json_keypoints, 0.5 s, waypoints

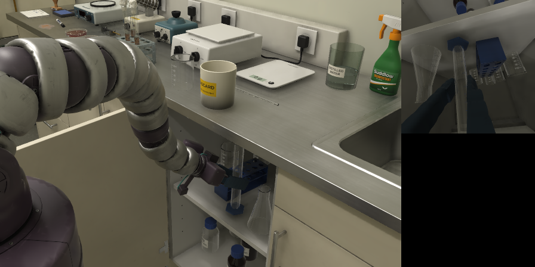R 720 -374 644, 53 -63 -57, 77 64 1, 29. Camera -381 -342 1402, 88 7 -48, 8 -100 1
{"arm": {"points": [656.7, -298.9, 713.0, 701.6, -389.7, 644.1, 738.9, -358.4, 644.4]}}

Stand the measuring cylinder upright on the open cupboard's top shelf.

{"arm": {"points": [657.2, -299.0, 708.0, 705.9, -386.7, 639.3, 735.8, -361.6, 639.5]}}
